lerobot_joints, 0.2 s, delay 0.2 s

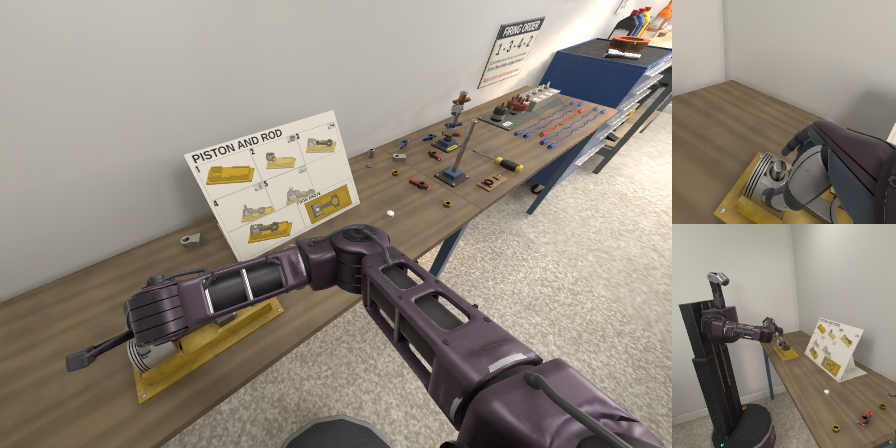R joints 71 -11 -91 100 37 -68 92, 329 303 121, -21 37 -91, 85 52 1, 30, tips 13 10 104, 13 69 106, 6 36 62, -8 34 53, -18 33 47. Torso joints 647. Base. Camera 130 -10 568, 68 -9 -72, -13 -99 0
{"j1.pos": 70.7, "j2.pos": -10.7, "j3.pos": -90.7, "j4.pos": 99.6, "j5.pos": 37.1, "j6.pos": -67.6, "j7.pos": 91.5, "grip.pos": 38, "thumb_x.pos": 12.7, "thumb_y.pos": 9.6, "thumb_z.pos": 104.4, "index_x.pos": 12.8, "index_y.pos": 68.8, "index_z.pos": 105.7, "middle_x.pos": 5.6, "middle_y.pos": 36.3, "middle_z.pos": 61.6, "ring_x.pos": -8.5, "ring_y.pos": 33.7, "ring_z.pos": 52.8, "little_x.pos": -18.2, "little_y.pos": 33.4, "little_z.pos": 47.2, "t1.pos": 646.6, "forward.pos": 0.0, "left.pos": 0.0, "turn_left.pos": 0.0}

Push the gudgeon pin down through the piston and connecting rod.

{"j1.pos": 70.5, "j2.pos": -12.3, "j3.pos": -93.0, "j4.pos": 101.6, "j5.pos": 35.2, "j6.pos": -73.0, "j7.pos": 93.9, "grip.pos": 38, "thumb_x.pos": 13.0, "thumb_y.pos": 8.9, "thumb_z.pos": 104.4, "index_x.pos": 12.8, "index_y.pos": 68.7, "index_z.pos": 105.7, "middle_x.pos": 5.6, "middle_y.pos": 36.7, "middle_z.pos": 62.4, "ring_x.pos": -8.5, "ring_y.pos": 33.6, "ring_z.pos": 55.9, "little_x.pos": -18.4, "little_y.pos": 33.3, "little_z.pos": 48.9, "t1.pos": 646.5, "forward.pos": 0.0, "left.pos": 0.0, "turn_left.pos": 0.0}
